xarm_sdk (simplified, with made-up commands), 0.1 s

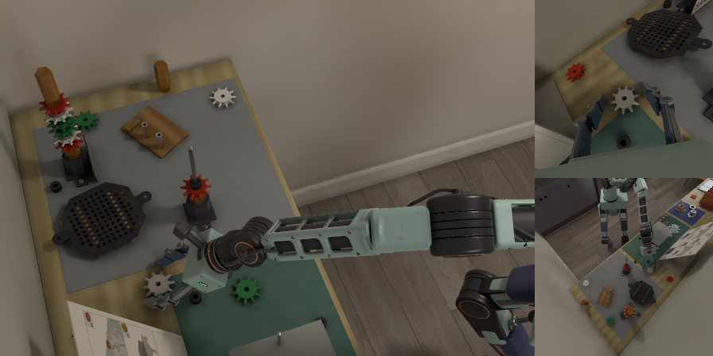R 790 294 827, 67 16 -73, 23 -97 0, 80. Base. Camera 360 806 2111, 21 -52 -83, -93 -37 0
arm.set_servo_cartesian([790.3, 293.9, 826.6, -179.9, -43.4, 13.5])
arm.set_gripper_position(495)
base.move(0.0, 0.0, 0.0)

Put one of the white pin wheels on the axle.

arm.set_servo_cartesian([789.9, 294.8, 827.6, -179.9, -43.4, 13.4])
arm.set_gripper_position(347)
